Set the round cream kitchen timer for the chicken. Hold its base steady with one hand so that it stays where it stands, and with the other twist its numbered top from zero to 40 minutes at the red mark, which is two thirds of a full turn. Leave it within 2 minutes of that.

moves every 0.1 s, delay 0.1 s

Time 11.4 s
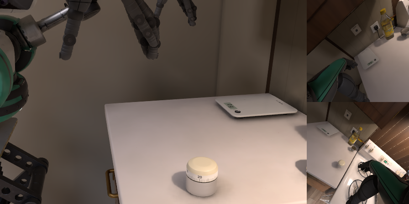C521 R482524366500600499598500521096t515488623i521606624m504606625r487607622l472604602e415545345 L512530495499600500402499480096t515512623i521394624m504394625r487393622l472396602e436519546

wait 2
Li501500500r500511501l500502501
Li502500500m501500500r500542494l502524507
Li502500500m502500500r502564467l506554496
Lr503552448l507562468
Lr502523455l504538454
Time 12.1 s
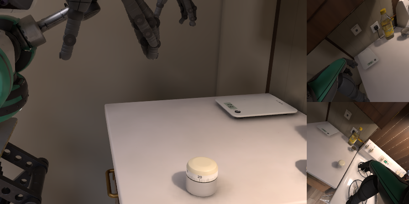C521 R482524366500600499598500521096t515488623i521606624m504606625r487607622l472604602e415545345 L512530495499600500402499480096t515512623i523395624m505394625r488436614l474422609e436519546

Lr501503475l502512463
Ll500499483
Lr500500498
Rm500498500 Lr500500499
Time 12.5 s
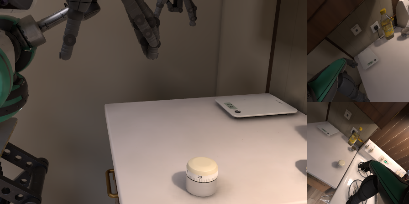C521 R482524366500600499598500521096t515488623i521606624m504606625r487607622l472604602e415545345 L512530495499600500402499480096t515512623i523394624m506394625r490460568l478461562e436519546

Ri498500500m500481499r500489501l500498501 Lr500500499
Ri496500500m500456485r500458494l502476507
Ri495500500m502444462r502436467l506446496
Rm502458456r503448447l507438468
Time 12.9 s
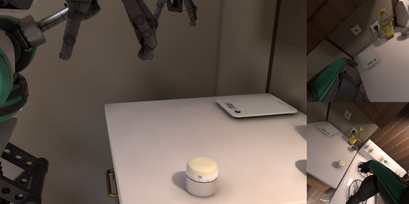C521 R482524366500600499598500521092t515488623i519606624m504585623r487591622l472598605e415545345 L512530495499600500402499480096t515512623i523394624m506394625r490460566l478461560e436519546

Ri498500500m502482468r502476456l504462454
Rm501496486l502488462
Rm500499494l500500484
Rm500500496r500501495l501500494
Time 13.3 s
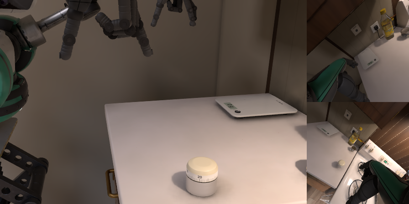C521 R482524366500600499598500521071t515488623i516605624m506544579r490540571l478539565e415545345 L512530495499600500402499480096t515512623i523394624m506394625r490460566l478461560e436519546

R500503500m500500497r500500498 L500503500e504508499
R501510501r500500498e503510501 L501510500e510523498
R503518501500500501500r500500498e506519501 L502520500500500501500e515537497
R504524500r500500498e510527502 L503527501e517544497
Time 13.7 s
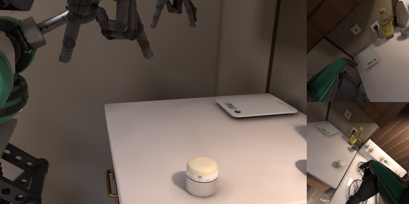C521 R482526366500600499598500521072t515488623i516605624m506544575r490540568l479539559e415547345 L512532495499600500402499480096t515512623i523394624m506394625r490460566l478461560e438524546

R502528500e512534502 L503530501500500501500e517547498
R501527501e512533502 L501527500e516543497
R499525500e509529502 L499524500e514540497
R498518500e504522501 L498519500e512533496
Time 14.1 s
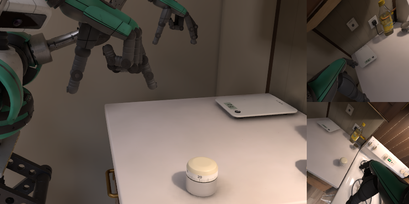C521 R484539367499600499598501521072t515488623i516605624m506544575r490540566l479539559e420561346 L514545495498600500402498480096t515512623i523394624m506394625r490460566l478461560e445543545

R499516500e501516500 L498515500e510527496
R504520500499500502500e502515500 L499513500e510525496
R509526501499500503500e506518501 L498513500e510525497
R509521502500500503500e509516502 L498509500500500499500e508517499
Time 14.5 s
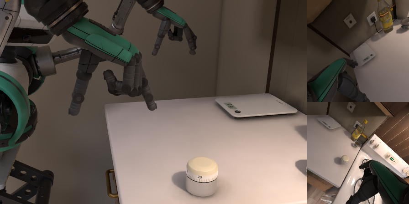C521 R484547367498600499598502521072t515488623i516605624m506544575r490540566l479539559e421570346 L513552495498600500402498480096t515512623i523394624m506394625r490460566l478461560e450557543

R504508501 L498500499
L497496500
R497498500
hold
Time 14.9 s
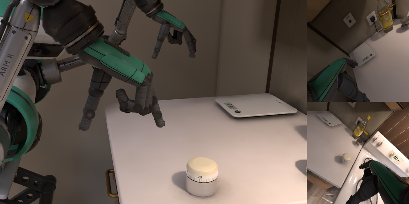C521 R486552367496600499598504521072t515488623i516605624m506544575r490540566l479539559e424574347 L513554495499600500402499480096t515512623i523394624m506394625r490460566l478461560e452560543

L502503500
R503502501500499500500t500503501i500497501 L503503499
R505501503500497500500t500509501i500492501 L502503492498501500500e500497499
R507501505500493500500t500511501i500489501 L502503483494502499500e498494502
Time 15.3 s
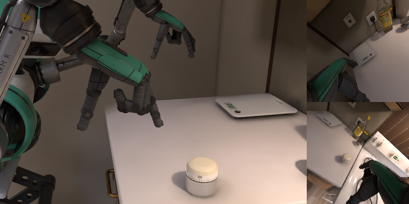C521 R486553367496600499598504521071t515488623i516605624m506544575r490540566l479539559e423574347 L513554495499600500402499480096t515512623i523394624m506394625r490460566l478461560e452561543

R512503509500488500500t500506500i500493500 L503506473490503499500e498494502
R518504513500484499500t500504500i500495500 L505509463487504499500e499494499
R524506516501481499500t500505501i500494501 L508513454484505499500e499494498
R527507517501478499500t500515501i500485501m500500497r500501498l500501498 L509514448481506499500e501498495
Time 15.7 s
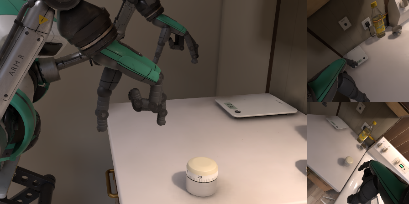C521 R491554371496600498593504537056t515498624i516594625m506544575r490540566l479539559e424571347 L514557483500599487401498484096t515512623i523394624m506394625r490460566l478461560e451558543

R527508518501477499500t500504500i500496500m500500499r500501500l500501500 L508515445480506499500e505510490
R526508518501477499500t500509500i500492500m500500498r500501498l500500499 L508516444480506499500
R526509518501477499500t500494499i500508499m500500501r500500501l500500501 L509517445480506498500
R527510518501477499500 L509516445480506498500
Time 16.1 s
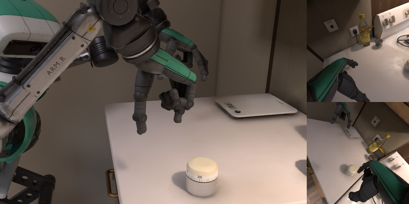C521 R503557379497600498575503566042t515507625i516585626m506544573r490541565l479539558e427564349 L518563459499592461400496494096t515512623i523394624m506394625r490460566l478461560e453561539

R526512518501477499500l500500501 L508517444480505498500e505522482
R525513517501476499500m500500501 L508519444480505498500e503511485
R523516516501476499500 L507521445480506499500e501504488
R521518515501478499500 L506521448480506499500e501501486
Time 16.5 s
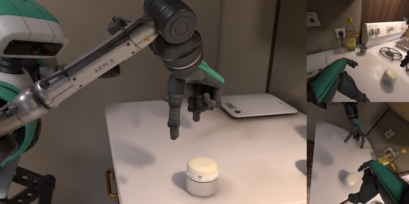C521 R514562387498600499548502588050t515502624i516591625m506544574r490540566l478539559e435554355 L522570434497577436400498503096t515512623i523394624m506394625r490460566l478461560e455569531

R517518511501481499500 L505520455483505498500e500502486
R511516507500485499500 L503517464486503498500e500504486
R504513503500489499500 L501513476490502499500e500505490
R501508501500493499500 L499509486494502500500e500504494
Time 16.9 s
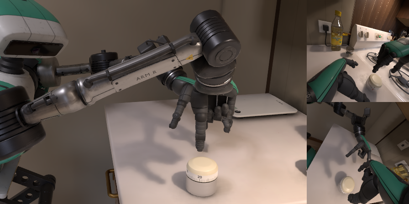C521 R522570392499600499521501598050t515502624i516591625m506544574r490540566l478539559e444551361 L524578414493560420401502510096t515512623i523394624m506394625r490460566l478461560e456570524

L500505494497501500500
hold
R499500500
R499500500
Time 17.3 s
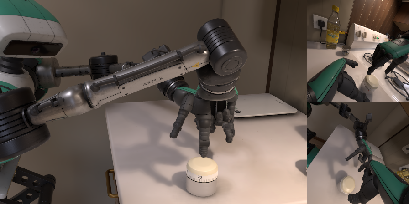C521 R522572392500600499514501599050t515502624i516591625m506544574r490540566l478539559e445551362 L524580410491555417401502512096t515512623i523394624m506394625r490460566l478461560e456571522

R499500500 L499500499t500497501i501506501m500503500
R499503500 L499504496t500495501i501508501m500505500
R499507500 L498508492i500507501m500505500e499496495
R499511500 L498513487t500496501i500505500m500505500e499494491
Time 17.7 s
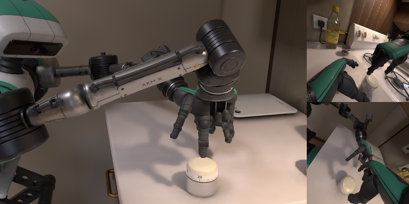C521 R522573392500600499515501599050t515502624i516591625m506544574r490540566l478539559e444552361 L524581410492555417401503512096t515510624i524400625m506396625r490460566l478461560e456571522

R499515499 L498516482t500494500i500505500m500505500
R499519499 L497521477m500505500
R499520499 L497522475500499499500i500505500m500505500
R499519499 L497520477t500496500i500505500m500505500
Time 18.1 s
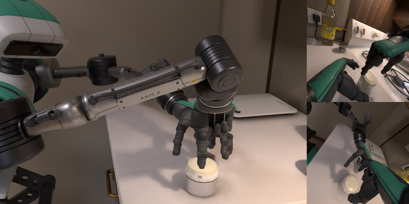C521 R522579392500600499515501599050t515502624i516591625m506544574r490540566l478539559e443555359 L523588402491555417401503512083t515503625i524407625m506403625r490460566l478461560e455572516

R499515500501500500500 L497515481t500494500i500505500m500505500
R499510501 L498509487i500505500m500505500
R500506501 L499506492t500495500i500505500m500505500
Lt500495500i500505500m500505500
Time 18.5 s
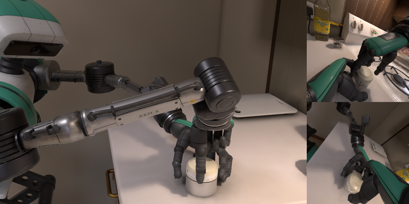C521 R521586392500600500515500599050t515502624i516591625m506544574r490540566l478539559e442558357 L522595394492555417401503511071t515497624i524412625m506409625r490460566l478461560e454575508

Lt500495500i500499500m501505500
L500500500t500495500i500499500m501505500
Lt500495500m500505500
Lt499500500m500505500
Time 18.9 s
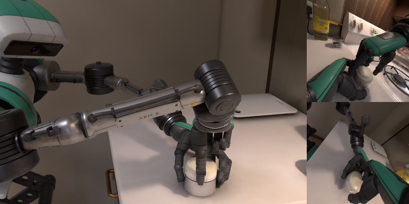C521 R522586392500600500515500599050t515502624i516591625m506544574r490540566l478539559e442558357 L522596393493555417401503511062t515492624i524414625m507415625r490460566l478461560e454575506

Lm500501500
Lt501482499i499509500m500508499r500500498l501500498
Lt502464493i499518499m499515497r500500497l501500497
Lt504453486i498523497m499522494r500500497
